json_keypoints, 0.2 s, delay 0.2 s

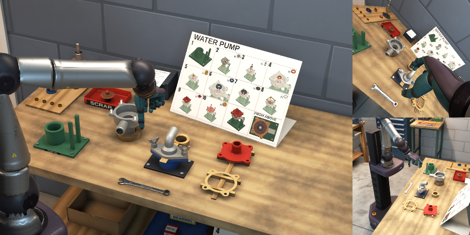R 474 -82 231, 0 0 -100, 87 49 0, 70, tips 15 5 125, 23 89 126, 6 90 125, -10 41 66, -21 40 59. Base. Camera -594 -1039 1187, 65 51 -56, 63 -78 2
{"arm": {"points": [474.2, -81.7, 351.1, 435.1, -103.6, 231.0, 513.6, -59.9, 231.1], "thumb": [15.2, 4.6, 124.9], "index": [23.5, 89.2, 125.7], "middle": [6.1, 89.5, 125.1], "ring": [-9.5, 40.7, 65.6], "little": [-21.1, 39.6, 59.2]}, "base": [0.0, 0.0, 0.000]}

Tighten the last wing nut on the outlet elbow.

{"arm": {"points": [470.0, -80.4, 353.1, 430.1, -101.9, 233.2, 509.3, -58.5, 233.0], "thumb": [15.0, 4.6, 124.9], "index": [23.5, 89.4, 125.7], "middle": [6.1, 89.6, 124.9], "ring": [-9.6, 40.7, 65.1], "little": [-21.8, 39.7, 58.6]}, "base": [-0.1, -0.1, 0.000]}
